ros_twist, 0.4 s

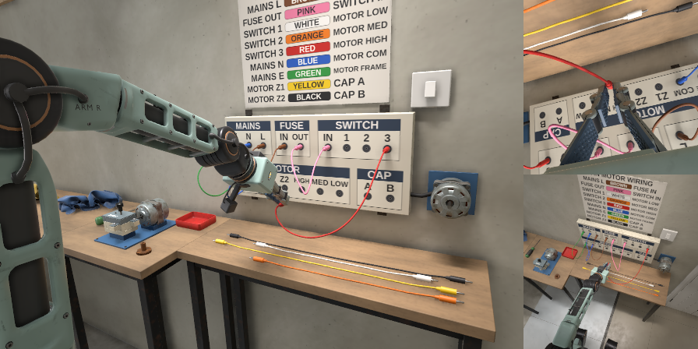R 615 21 158, 81 -2 -59, 2 100 0, 10. Base. Camera -86 -352 412, 83 50 -23, 50 -86 -6

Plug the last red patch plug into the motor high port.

twist: {linear: {x: 0.095, y: 0.022, z: 0.013}, angular: {x: 0.00, y: -0.16, z: -0.15}}
gripper: {position: 0.000}
cmd_vel: {linear: {x: 0.000, y: 0.000}, angular: {z: 0.000}}
